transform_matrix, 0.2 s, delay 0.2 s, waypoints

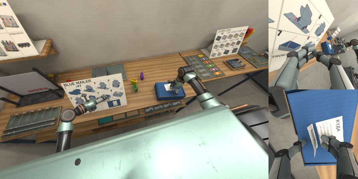R 410 -448 95, -5 1 -100, 96 -27 -5, 40, tips 0 -28 146, 12 29 145, -12 29 146. L 442 112 193, 49 -77 -41, -35 -61 71, 0, tips 0 5 145, 12 -3 146, -12 -3 146. Base. Camera 115 -17 771, 50 -13 -86, -26 -97 0
right matrix: 0.268 0.962 -0.047 0.410 0.964 -0.268 0.007 -0.448 -0.006 -0.048 -0.999 0.095; gripper: 0.040; thumb: 0.000 -0.028 0.146; index: 0.012 0.029 0.145; middle: -0.012 0.029 0.146
left matrix: 0.797 -0.351 0.492 0.442 0.206 -0.608 -0.767 0.112 0.568 0.712 -0.412 0.193; gripper: 0.000; thumb: 0.000 0.005 0.145; index: 0.012 -0.003 0.146; middle: -0.012 -0.003 0.146
base: 0.000 0.000 0.000

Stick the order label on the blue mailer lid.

right matrix: 0.266 0.963 -0.053 0.407 0.964 -0.266 0.013 -0.447 -0.001 -0.054 -0.999 0.091; gripper: 0.059; thumb: 0.000 -0.034 0.146; index: 0.012 0.042 0.147; middle: -0.012 0.044 0.147
left matrix: 0.797 -0.350 0.491 0.444 0.205 -0.609 -0.766 0.111 0.567 0.712 -0.414 0.192; thumb: 0.000 0.003 0.144; index: 0.012 -0.002 0.146; middle: -0.012 -0.001 0.145
